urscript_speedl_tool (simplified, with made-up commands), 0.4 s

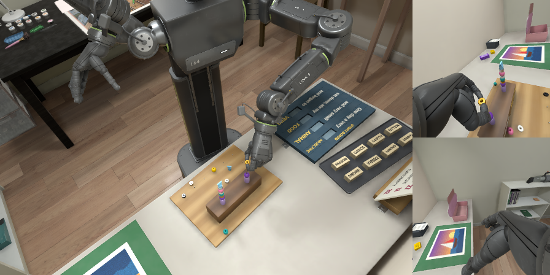R -322 435 522, 20 77 -61, -97 8 -21, 81, tips 13 -10 103, 18 89 104, 3 90 105, -11 90 102, -24 88 86. L 28 745 489, -42 91 -2, -3 0 100, 4, tips 15 -26 90, 15 -48 92, 5 -37 56, -8 -35 50, -18 -34 45. Base. Camera 906, -10 77 63, 99 13 0

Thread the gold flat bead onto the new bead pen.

right: speedl(in_tool([0.000, 0.001, 0.000, 0.00, 0.00, 0.00]), a=5)
right: rq_move(0)
right: set_thumb([0.000, 0.000, 0.000])
right: set_index([0.000, 0.000, 0.000])
right: set_middle([0.000, 0.000, 0.000])
right: set_ring([0.000, 0.000, 0.000])
right: set_little([0.000, 0.000, 0.000])
left: speedl(in_tool([-0.036, 0.000, 0.083, 0.00, 0.00, 0.00]), a=5)
left: rq_move(255)
left: set_thumb([0.000, 0.000, 0.000])
left: set_index([0.000, 0.000, 0.000])
left: set_middle([0.000, 0.000, 0.000])
left: set_ring([0.000, 0.000, 0.000])
left: set_little([0.000, 0.000, 0.000])
set_base([0.000, 0.000, 0.000])
